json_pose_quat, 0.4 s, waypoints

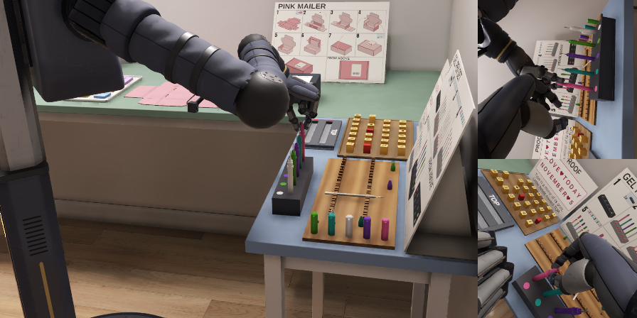R 502 -199 133, 5 2 -100, 97 -25 4, 0, tips 14 36 124, 16 55 126, 6 45 63, -10 43 56, -22 42 51. L 486 -98 130, 68 -36 -64, 13 92 -37, 9, tips 15 -30 124, 15 -63 125, 6 -44 74, -10 -40 66, -21 -39 60. Base. Camera -205 -1308 615, 40 83 -39, 89 -45 -5
{"right": {"position": [0.502, -0.199, 0.133], "rotation": [0.007, 0.791, 0.611, 0.028], "gripper": 0.000, "thumb": [0.014, 0.036, 0.124], "index": [0.016, 0.055, 0.126], "middle": [0.006, 0.045, 0.063], "ring": [-0.010, 0.043, 0.056], "little": [-0.022, 0.042, 0.051]}, "left": {"position": [0.486, -0.098, 0.130], "rotation": [0.371, -0.010, 0.906, -0.202], "gripper": 0.009, "thumb": [0.015, -0.030, 0.124], "index": [0.015, -0.063, 0.125], "middle": [0.006, -0.044, 0.074], "ring": [-0.010, -0.040, 0.066], "little": [-0.021, -0.039, 0.060]}, "base": [0.000, 0.000, 0.000]}

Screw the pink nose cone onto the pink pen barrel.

{"right": {"position": [0.503, -0.199, 0.132], "rotation": [0.017, 0.939, 0.344, 0.019], "thumb": [0.018, 0.049, 0.120], "index": [0.018, 0.042, 0.121], "ring": [-0.010, 0.042, 0.056], "little": [-0.021, 0.041, 0.051]}, "left": {"position": [0.487, -0.098, 0.130], "thumb": [0.015, -0.029, 0.124], "index": [0.015, -0.064, 0.125], "little": [-0.021, -0.039, 0.059]}}
